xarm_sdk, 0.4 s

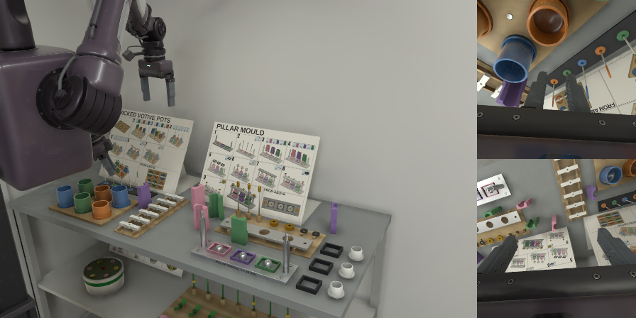R 472 85 421, 0 0 -100, 0 100 0, 110. L 443 371 117, 25 -21 -94, 63 78 0, 26. Base. Camera -325 -970 729, 69 63 -37, 67 -75 -3
right.set_servo_cartesian([472.1, 85.2, 420.8, -179.8, -0.1, -180.0])
right.set_gripper_position(850)
left.set_servo_cartesian([443.2, 371.4, 116.9, -179.8, 19.2, 141.1])
left.set_gripper_position(201)
base.move(0.0, 0.0, 0.0)

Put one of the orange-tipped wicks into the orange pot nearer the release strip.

right.set_servo_cartesian([471.9, 85.3, 420.8, -179.8, -0.1, -180.0])
left.set_servo_cartesian([499.8, 419.4, 117.3, -180.2, 18.5, 145.6])
base.move(0.1, -0.1, 0.0)
